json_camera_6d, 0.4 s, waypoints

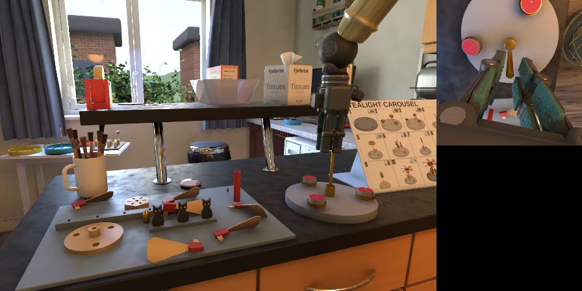R 285 -3 710, -1 98 21, -3 21 -98, 21. Base. Camera 311, 0 -98 -21
{"arm": {"position": [0.285, -0.003, 0.710], "rotation": [0.999, 0.017, -0.032, -0.035, 0.210, -0.977], "gripper": 0.021}, "base": [0.000, 0.000, 0.000]}

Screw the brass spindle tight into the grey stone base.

{"arm": {"position": [0.289, 0.000, 0.699], "rotation": [0.713, -0.139, 0.688, 0.701, 0.155, -0.696], "gripper": 0.022}, "base": [0.000, 0.000, 0.001]}
